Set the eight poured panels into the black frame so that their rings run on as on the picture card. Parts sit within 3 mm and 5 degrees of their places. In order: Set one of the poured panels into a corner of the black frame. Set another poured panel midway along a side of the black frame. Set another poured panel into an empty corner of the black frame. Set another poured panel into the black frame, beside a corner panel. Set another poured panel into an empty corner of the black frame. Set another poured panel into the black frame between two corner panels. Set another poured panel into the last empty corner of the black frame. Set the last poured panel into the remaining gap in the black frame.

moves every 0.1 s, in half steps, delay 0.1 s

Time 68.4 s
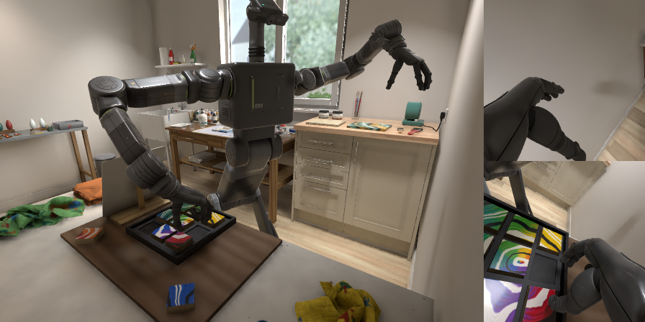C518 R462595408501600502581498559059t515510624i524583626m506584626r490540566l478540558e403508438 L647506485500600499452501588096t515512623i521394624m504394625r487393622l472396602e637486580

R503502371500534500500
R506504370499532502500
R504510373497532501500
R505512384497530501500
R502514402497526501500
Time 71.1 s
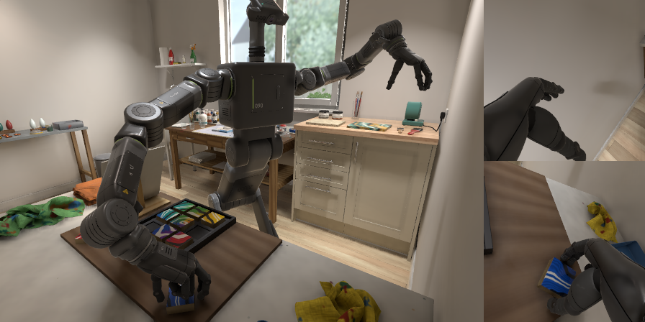C518 R464605355500600500599500516068t515505624i524588626m506588626r490540566l479539560e434525416 L647507484500600499452501588096t515512623i521394624m504394625r487393622l472396602e637486580

hold
Rt500506500i500496500m500495500
Ri500491500
Rm500495500
Rt500505500i500496500m500495500
Rt499500500m500499500
Rt500513499i499494499m500494499r500500499l500500499
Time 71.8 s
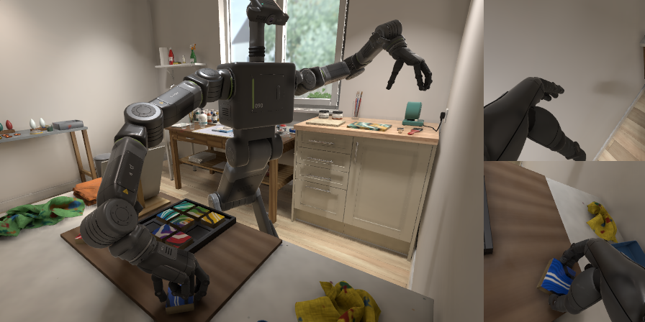C518 R464605355500600500599500516055t515511624i524581626m506582626r490540566l479539560e434525416 L647507484500600500452501588096t515512623i521394624m504394625r487393622l472396602e637486580

Rt502526496i498486498m500489497r500500497l500500497
Rt503532493i498483497m499485496
R500492500t502525495i499486498m499489497r500500497
R499482502t502522496r500500497l501501498
R501468503t501517498i499489499m500491499l501501498
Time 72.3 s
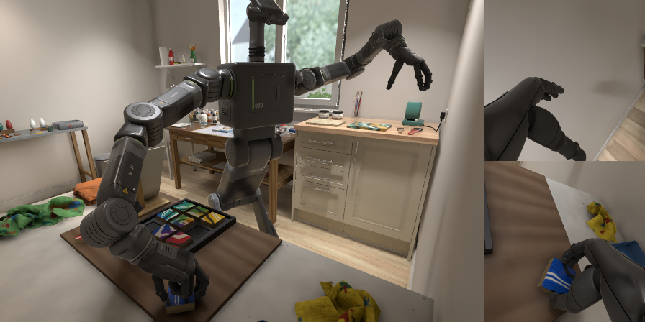C518 R464605355500600500599500516050t515514624i524580625m506580625r490540563l479539557e434525416 L647507484500600500452501588096t515512623i521394624m504394625r487393622l472396602e637486580

R503454505500498500500t501513498i499491499m500493499r500500497l501501498
R509450519500488500500t501510499i500493499m500495499r500501497l500500498
R516458543500474500500t501507499i500494499m500496499l500500498
R525474573500458500500t501506500i500495500m500497500r500501498l500500498
R529486595500442500500m500498500r500501499l500501499
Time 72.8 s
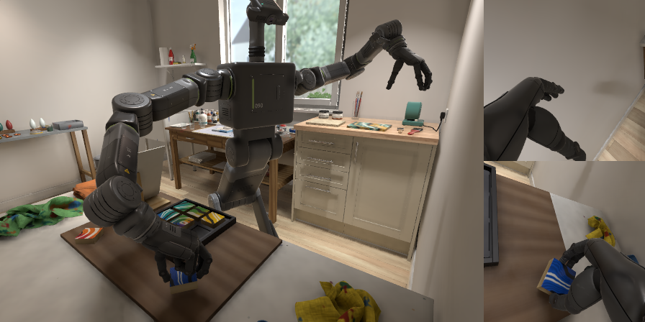C518 R465596359499600500597501524052t515513624i524579625m506580625r490541559l479540553e427518418 L647507484500600500452501588096t515512623i521394624m504394625r487393622l472396602e637486580

R526496609500430500500t500509500m500497500
R519498613502422501500t500512499i499494499m500496499r500501499l500501499
R505500609502422501500i499493499
R495498601503420499500t501512499m500495499r500501498e487486507
R482500597503420499500m500496499l500500499
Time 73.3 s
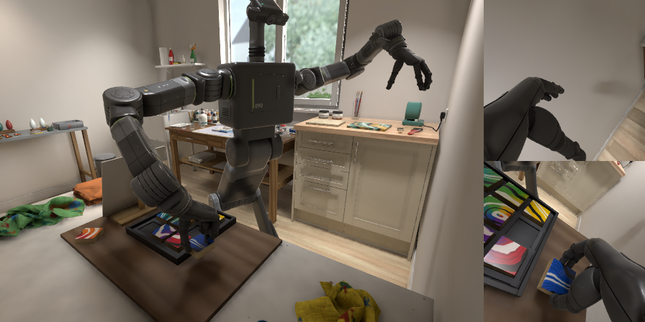C518 R470594388499600499562501578052t515513625i524579626m506580625r490542557l478542552e419514423 L647507485500600500452501588096t515512623i521394624m504394625r487393622l472396602e637486580

R472498590502420501500t501511499i500494499r500501499
R459500583502420501500
R447500574502422501500t501510499
R434500569502422501500
R421502563502420501500
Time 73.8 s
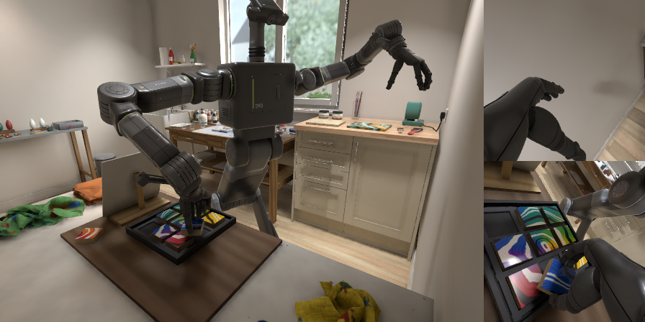C518 R460594409500600499498501600052t515512625i524579625m506580625r490543556l478542551e414511427 L647507485500600500452501588096t515512623i521394624m504394625r487393622l472396602e637486580

R412504554502420501500t501512499
R401510546502422501500
R395512540499426502500
R395510532499434502500t502512499
R414506521500448500500
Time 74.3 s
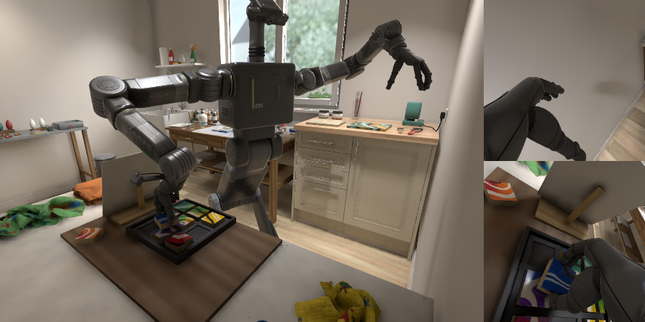C518 R436596421500600499436501577052t515513625i524579625m506580625r490543556l478542551e404508438 L647507485500600499452501588096t515512623i521394624m504394625r487393622l472396602e637486580

R439502512502464501500
R467500504501480503500
hold
Rt501511499
R501498496500500500500
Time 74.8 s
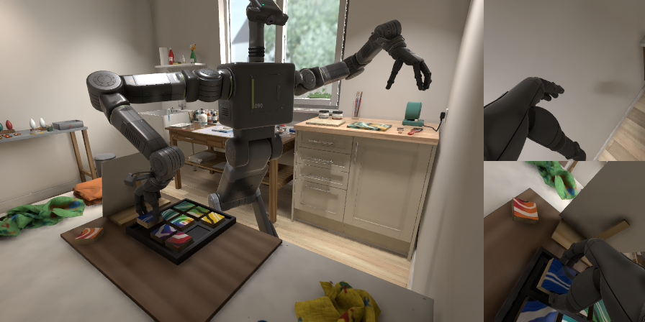C518 R425597424500600500420500560052t516513625i524579625m506580625r490543556l478542551e398504446 L647506485500600499452501588096t515512623i521394624m504394625r487393622l472396602e637486580

R501498498
hold
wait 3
R503500497
hold
hold
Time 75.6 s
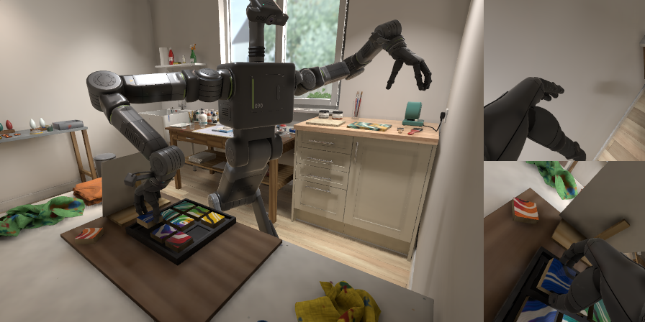C518 R425597423500600500420500560052t516513625i524579625m506580625r490543556l478542551e398504446 L647506485500600499452501588096t515512623i521394624m504394625r487393622l472396602e637486580

hold
R498506499
R496516499498502499500
R497520497
R499518497
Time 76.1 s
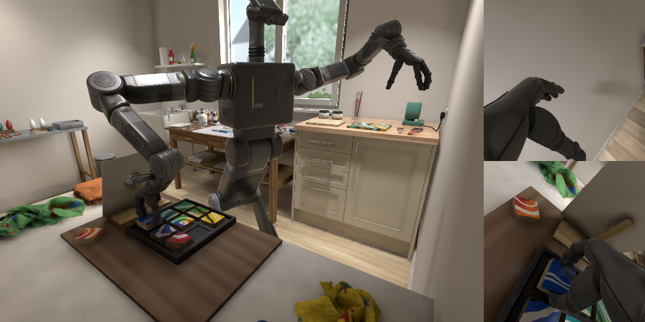C518 R425599423500600499421501561052t516513625i524579625m506580625r490543556l478542551e398505445 L647506485500600499452501588096t515512623i521394624m504394625r487393622l472396602e637486580

R501516498501500498500
R500514500
R501510498
R503506499
hold
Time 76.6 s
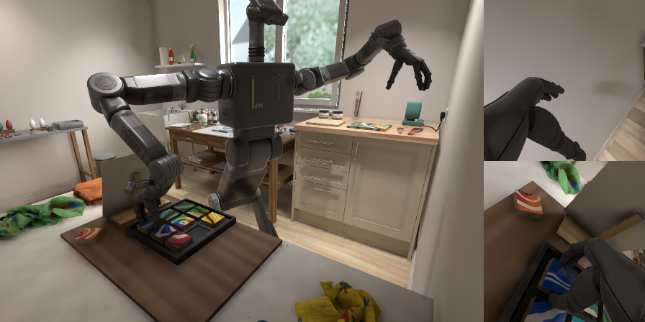C518 R424603423501600499421501561052t515513625i524579625m506580625r490543556l478542551e399506444 L647506485500600499452501588096t515512623i521394624m504394625r487393622l472396602e637486580

R501502498
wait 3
Rt500505500i500497500m500498500
R501502498t499500500i500499500m500499500
R501500498t500499500i500501500m500501500
R503498499t500498500i500502500m500502500
R503490499t500497500i500503500m500503500
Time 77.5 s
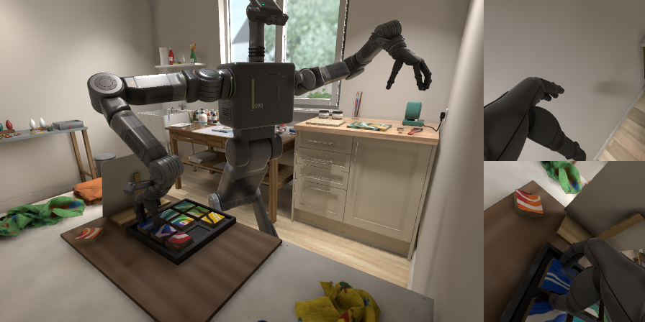C518 R424603423501600499421501561053t515512625i524580625m506580625r490543556l478542551e399506444 L647506485500600499452501588096t515512623i521394624m504394625r487393622l472396602e637486580

R501480498
R501470498t500497500
R499464497500506500500
R490464497499518502500t500500499i500501500r500499502l501498504
R482472496502532501500t500501500r500498506l500499503
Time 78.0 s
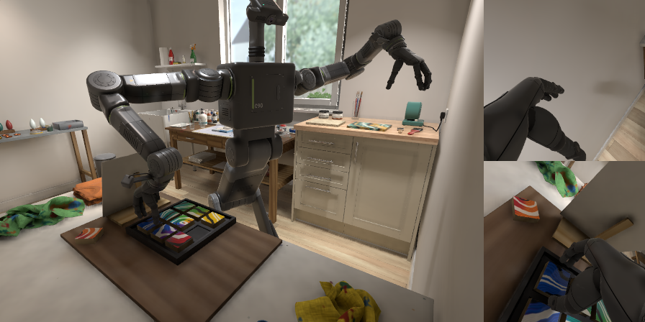C518 R424597423501600499422501563059t515509625i524583625m507583625r490543556l478542551e398504446 L647506485500600499452501588096t515512623i521394624m504394625r487393622l472396602e637486580

R471484493502548501500r500499504l501498506
R461496490500562500500r500499503l500500503
R456500488499570502500r500500502l500500503
R455498490500574500500l500500502
R457498491500574500500r500500502e491498516
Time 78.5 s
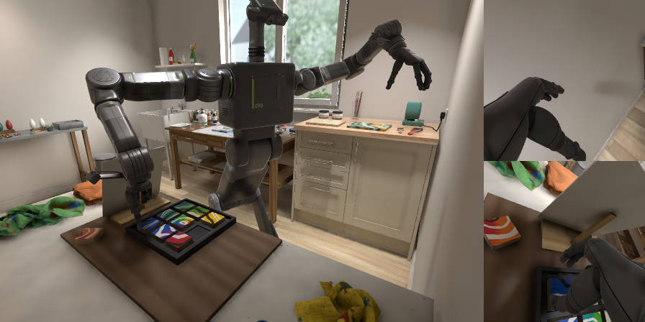C518 R415595421500600499461501592058t515510625i524583625m507583625r490541562l478540557e395502450 L647506485500600499452501588096t515512623i521394624m504394625r487393622l472396602e637486580

R454498492500574500500r500500502e491500516
R454498492500574500500r500500502l501500501e491500514
R455498490500574500500r500500502e493498510
R455500490500574500500e495500509
R455500490500574500500r500499501l500500501
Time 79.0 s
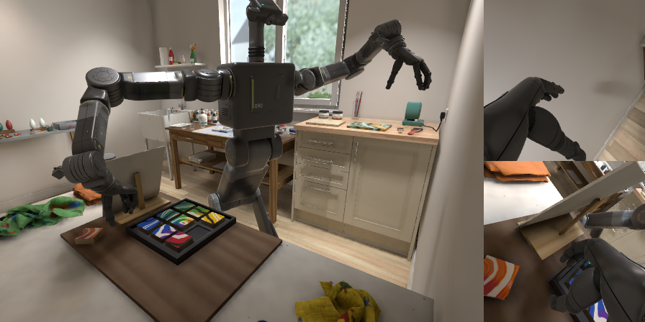C518 R405594419500600499519501598058t515510625i524583625m507583625r490541565l479539559e394501454 L647506485500600499452501588096t515512623i521394624m504394625r487393622l472396602e637486580

R455498490500574500500r500499501
R455498490500574500500
R457500491500574500500
R456502492499574502500
R457506491499572502500
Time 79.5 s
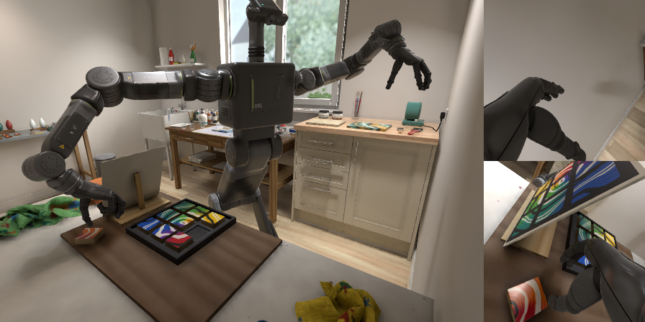C518 R392595417500600500579500561058t515510625i524583625m507583625r490540566l479539560e393501455 L647506485500600499452501588096t515512623i521394624m504394625r487393622l472396602e637486580

R457508491500572500500
R459508491500568500500e496508507
R467506492500558500500
R477504495498542499500
R486500498498526499500
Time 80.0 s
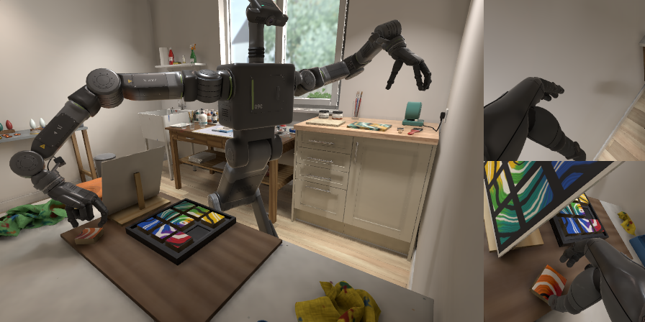C518 R382597415500600501600500508058t515510625i524583625m507583625r490540566l479539560e393502457 L646506485501600500452501588096t515512623i521394624m504394625r487393622l472396602e637486580

R494498498
hold
hold
hold
hold
hold
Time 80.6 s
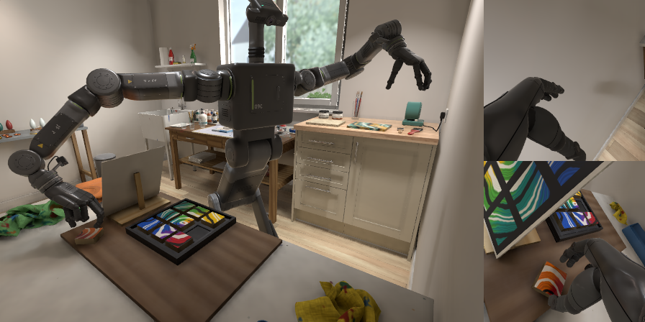C518 R380597415500600500600500500058t515510625i524583625m507583625r490540566l479539560e392502457 L647506485501600499452501588096t515512623i521394624m504394625r487393622l472396602e637486580

hold
R504496501
hold
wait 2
R505510497t500495500i499505500m500505500
R507522498
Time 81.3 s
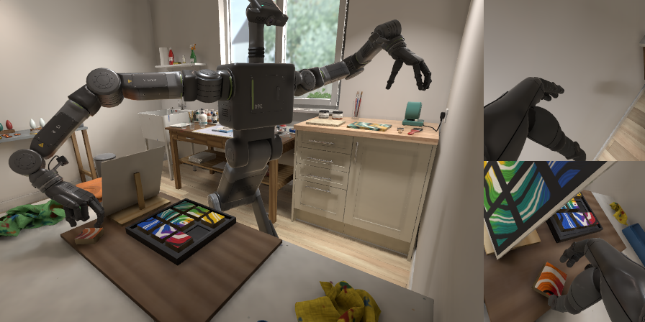C518 R380597415500600500600500500058t515510625i524583625m507583625r490540566l479539560e392502458 L647506485501600499452501588096t515512623i521394624m504394625r487393622l472396602e637486580

R505532497
R503534497i500501500e520514458
R503528499
R503518499
hold
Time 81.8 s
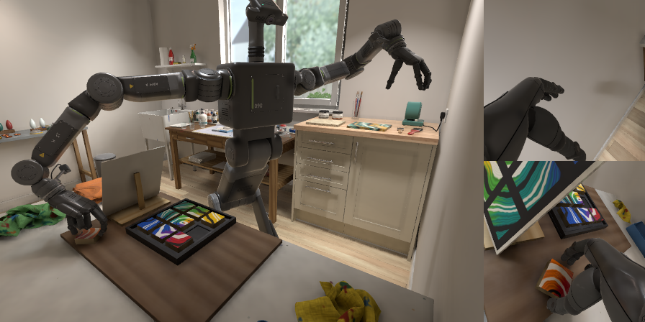C518 R381604414500600500600500500068t515505625i523588625m507588625r490540566l479539560e396505450 L647506485501600499452501588096t515512623i521394624m504394625r487393622l472396602e637486580

hold
hold
R503498499
hold
Rt500505500i500495500m500495500
Rt500510500
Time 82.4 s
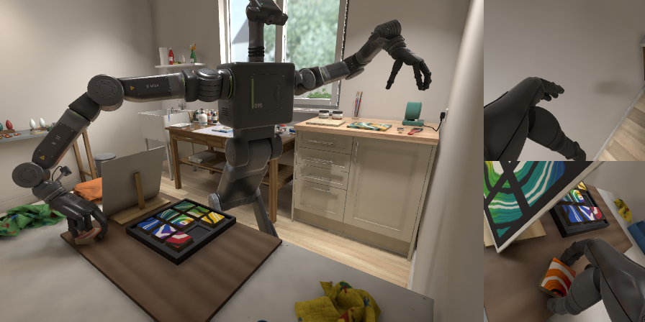C518 R381605415500600500600500500068t515505625i523588625m507588625r490540566l479539560e396505449 L646506485500600499452501588096t515512623i521394624m504394625r487393622l472396602e637486580

Rt500504500i500495500m500495500
Rt500504500i500495500m500495500
Rt500499500i500499500m500499500
Rt500511499i500495500m500495499r500500499l500500499
Rt501525496i499489499m500490498r500500497l500500497
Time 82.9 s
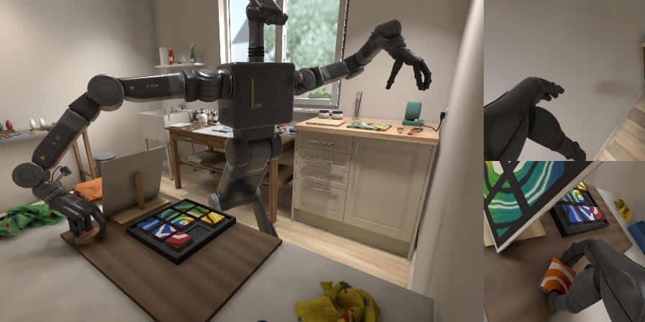C518 R381605415500600500600500500055t515511625i523581625m506581625r490540566l479539560e396505449 L647506485501600499452501588096t515512623i521394624m504394625r487393622l472396602e637486580

Rt502535491i499483497m499484496l501500497
R503492499t502529494i499485498m499485497r500500497
R502482501t502525495i499486498m499486497r500500497l501501498
R504466499t502519497i499489499m500489498l501500498
R506450500t501515498i500492499m500492499r500500497l500500498e482470536 Le499500502
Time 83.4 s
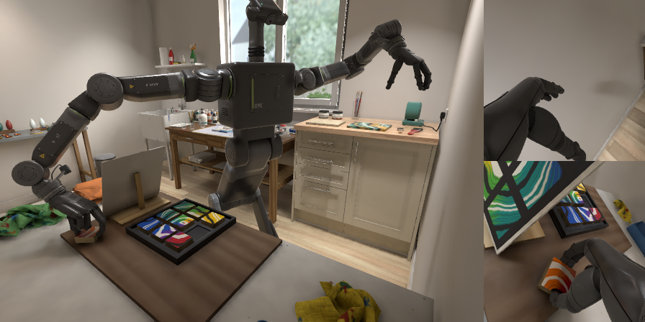C518 R381603415500600500600500500050t515515625i523580625m506580625r490540562l479540556e395505450 L647506485501600499452501588096t515512623i521394624m504394625r487393622l472396602e637486580

R519440493500504500500t501511498i500494499m500494499r500500497l500500498e481462546
R537436489502508501500t500508499i500495500m500495499l500500498
R564434478500512500500t500506500i500496500m500496500r500501498l500501498
R585438477500518500500t501507500
R600446475500522500500t501510499i499495499m500495499l500501499
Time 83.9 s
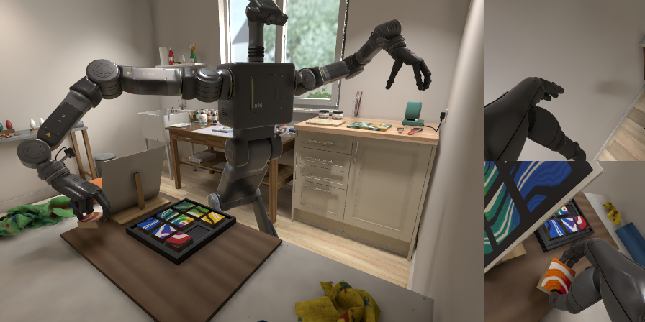C518 R390589412499600500600501494052t515513625i524580625m507580625r491540558l479540553e391495462 L646506485501600499452501588096t515512623i521394624m504394625r487393622l472396602e637486580

R608454477500524500500t501512499m500494499r499501499l500501499
R610464482501524498500
R612474489501524498500i500495500r499501499
R613484494501524498500r500501499l500500499e501478515
R611494500500524500500
